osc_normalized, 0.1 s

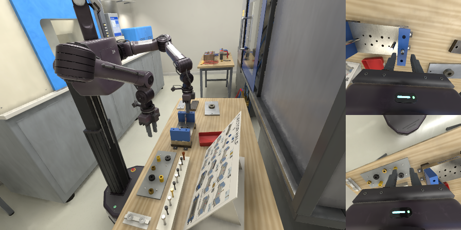R 366 -183 150, 0 0 -100, 33 94 0, 34. L 523 95 135, 0 0 -100, 6 100 0, 40. Base. Camera 644 -829 624, -21 85 -49, 98 18 -10

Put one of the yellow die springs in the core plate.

[0.042, -0.094, -0.084, 0.003, 0.001, 0.005, 0.39, -0.023, 0.086, 0.047, 0.000, 0.000, 0.000, 0.28, 0.000, 0.000, 0.000]
